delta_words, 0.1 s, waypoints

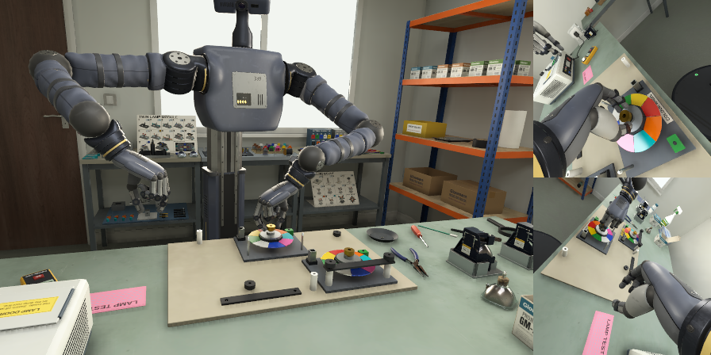R -253 256 711, 0 100 0, 99 0 15, 14, tips 15 27 124, 15 68 125, 6 44 74, -10 40 66, -21 39 60. L 26 364 895, 0 100 0, 97 -1 23, 27, tips 16 -27 124, 25 -69 126, 6 -68 125, -9 -40 61, -21 -40 55. Base. Camera 444, 1 24 97, 100 -3 0

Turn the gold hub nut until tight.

R right 0 tipaway 0 close 1t500501500i500500500m500499499r500500500l501500499 L down 1 away 1 ccw 24 close 1t500500500i499501500m500501500r499500503l500500502 B500500500
